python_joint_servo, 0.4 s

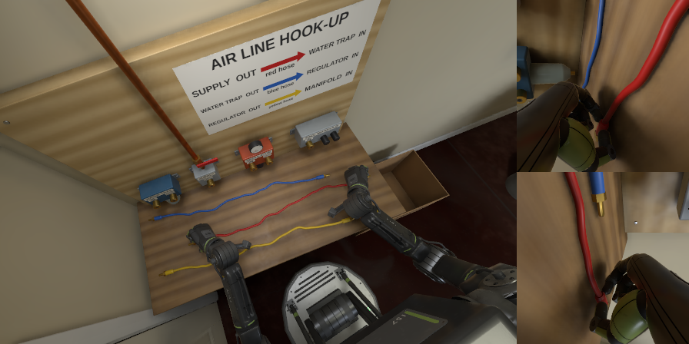R joints 5 16 -20 115 -36 -95 7, 419 -321 6, -12 -68 -72, 98 -18 0, 4, tips 18 33 105, 19 60 106, 6 44 72, -10 40 65, -21 39 58. L joints 15 13 -10 100 -19 -73 -13, 535 326 2, 11 65 -76, -99 17 1, 4, tips 18 -33 104, 19 -60 105, 6 -43 73, -10 -40 65, -21 -39 58. Torso joints 453. Base. Camera 287 105 854, 40 -12 -91, -49 -86 -11
right.servo_j([0.089, 0.275, -0.344, 2.012, -0.623, -1.661, 0.122])
right.gripper.move(0.004)
right.move_thumb(0.018, 0.033, 0.105)
right.move_index(0.019, 0.060, 0.106)
right.move_middle(0.006, 0.044, 0.072)
right.move_ring(-0.010, 0.040, 0.065)
right.move_little(-0.021, 0.039, 0.058)
left.servo_j([0.263, 0.226, -0.178, 1.749, -0.338, -1.270, -0.226])
left.gripper.move(0.004)
left.move_thumb(0.018, -0.033, 0.104)
left.move_index(0.019, -0.060, 0.105)
left.move_middle(0.006, -0.043, 0.073)
left.move_ring(-0.010, -0.040, 0.065)
left.move_little(-0.021, -0.039, 0.058)
torso.move(0.453)
base.move(0.000, 0.000, 0.000)

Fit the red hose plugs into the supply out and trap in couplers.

right.servo_j([0.081, 0.273, -0.347, 1.993, -0.627, -1.639, 0.140])
right.gripper.move(0.013)
right.move_thumb(0.018, 0.028, 0.107)
right.move_index(0.017, 0.067, 0.108)
right.move_middle(0.006, 0.043, 0.075)
right.move_ring(-0.010, 0.040, 0.066)
right.move_little(-0.021, 0.039, 0.060)
left.servo_j([0.256, 0.224, -0.180, 1.729, -0.343, -1.246, -0.213])
left.gripper.move(0.015)
left.move_thumb(0.017, -0.026, 0.107)
left.move_index(0.017, -0.069, 0.109)
left.move_middle(0.006, -0.043, 0.074)
left.move_ring(-0.010, -0.040, 0.066)
left.move_little(-0.021, -0.039, 0.060)
